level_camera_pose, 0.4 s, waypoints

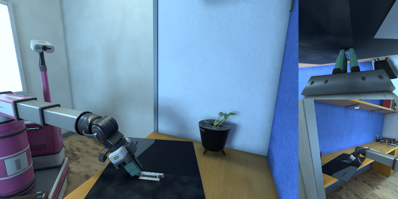R -53 356 488, 56 82 -9, 16 0 99, 11. Camera 1128, 0 20 98, 100 1 0
R487589372556582491516500599011

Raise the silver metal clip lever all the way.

R491589372556582491517500599000
